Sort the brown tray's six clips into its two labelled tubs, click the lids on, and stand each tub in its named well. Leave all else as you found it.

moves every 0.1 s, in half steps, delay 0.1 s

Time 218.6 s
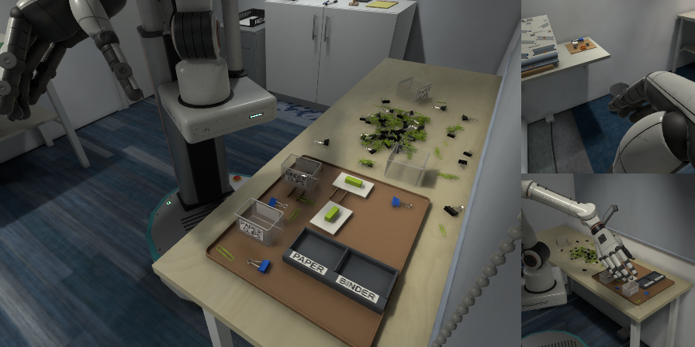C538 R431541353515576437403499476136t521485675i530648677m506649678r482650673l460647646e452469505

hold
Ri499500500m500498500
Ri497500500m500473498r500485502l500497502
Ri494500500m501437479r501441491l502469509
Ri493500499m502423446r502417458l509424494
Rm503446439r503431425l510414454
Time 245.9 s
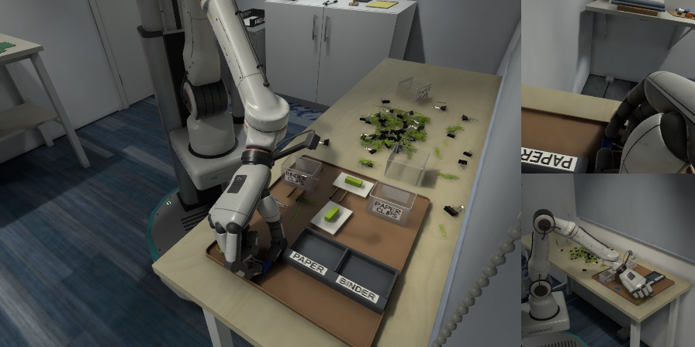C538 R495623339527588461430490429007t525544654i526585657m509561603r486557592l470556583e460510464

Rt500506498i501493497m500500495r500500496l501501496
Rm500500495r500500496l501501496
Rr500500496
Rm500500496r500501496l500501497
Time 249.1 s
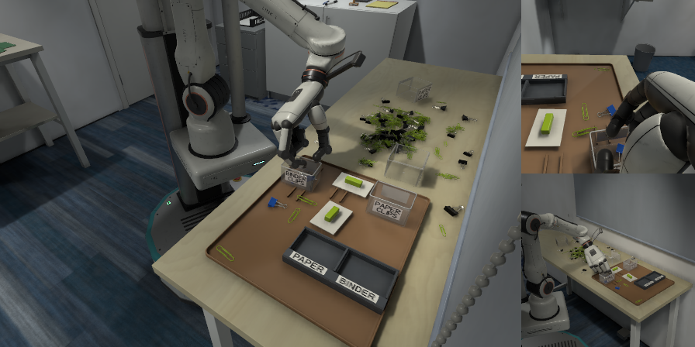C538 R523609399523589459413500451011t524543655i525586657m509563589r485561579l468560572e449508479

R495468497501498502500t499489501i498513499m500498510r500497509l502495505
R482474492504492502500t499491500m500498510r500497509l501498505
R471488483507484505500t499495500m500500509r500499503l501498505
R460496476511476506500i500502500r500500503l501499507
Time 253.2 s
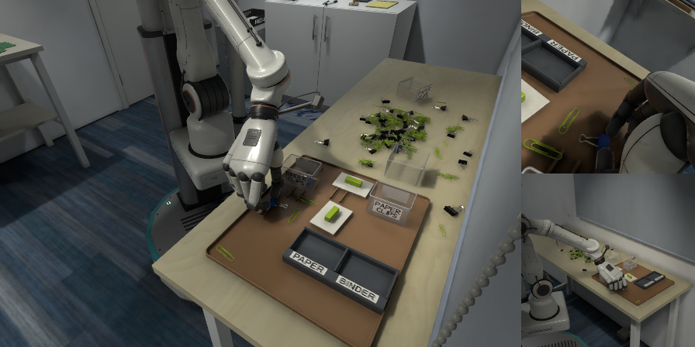C538 R499623382515599492453500412007t525545654i526586656m509561596r486557586l470557578e443510488

R500476500m500500496r500501496l500501497
R500452503m500500496r499501496l500501497
R506430510500498500500
R515422524501496502500t501506498m500502498r499502498l500501498
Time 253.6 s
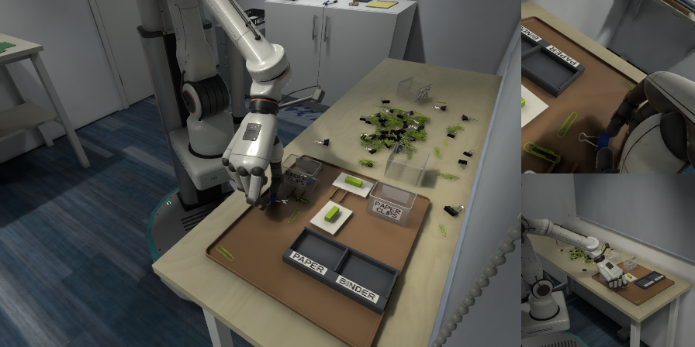C538 R499616383515598492453500412007t524545654i526586656m509561591r486559581l469559574e440511493

R530434543501496502500
R544454560501496502500
R552484569502494499500m500501499r500502499l500500499
R552510571
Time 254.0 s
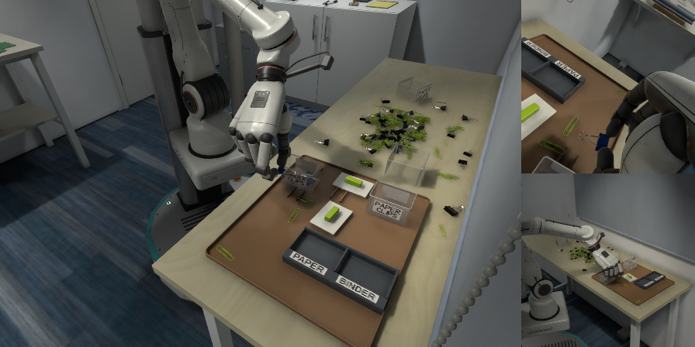C538 R507603392515599491455498411008t525546654i526586656m509563590r486560580l469559573e431513494

R539528554504496499500
R522530528
R508522512
R501508504
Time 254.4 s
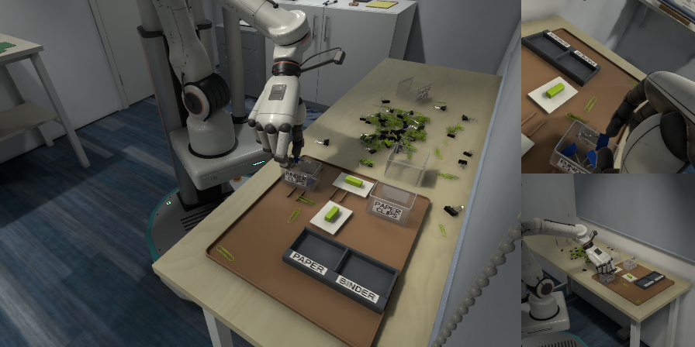C538 R514609402515599492457499410008t525546654i526586656m509564589r486561579l468559572e431512491

hold
hold
R500498500500500500500t500505498i500496499
Rt500502500i500499500
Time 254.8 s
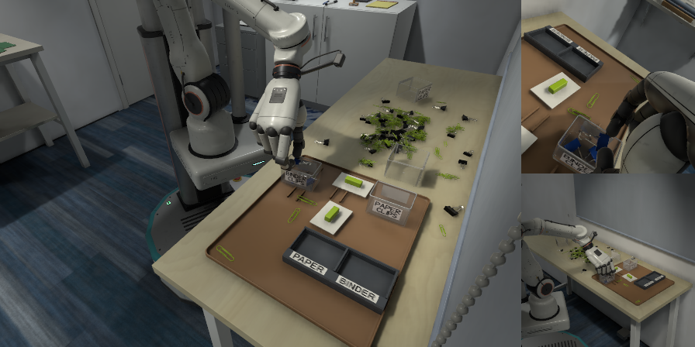C538 R514609403515599493457500410008t525546654i526586656m509564589r486561579l468559572e431512491

R500498500t500499500i500501500
R499496498t500498500
R499482498t500497500i500502500
R499468496500498500500t500496500i500504500m500499503r500499502l500499502
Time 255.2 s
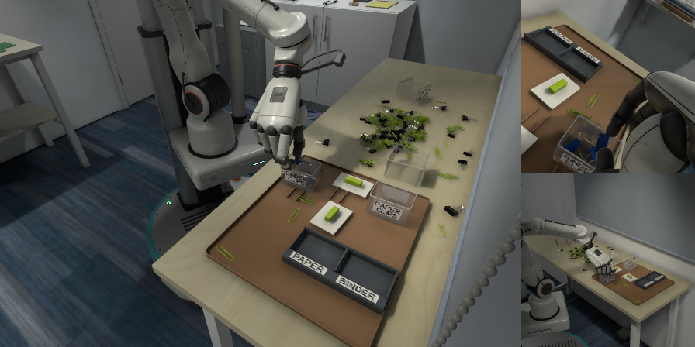C538 R514608402515599493457500410010t525544655i525587656m509564589r486561579l468559572e430512491

R498472489501490502500t500495500i499506500m500499508r500500505
R496488477501480502500i499505500m500497510r500497508l501497507
R496498471501472504500m500499510r500498504l501499504
R496500471501470504500m500500508r500496506l501498507
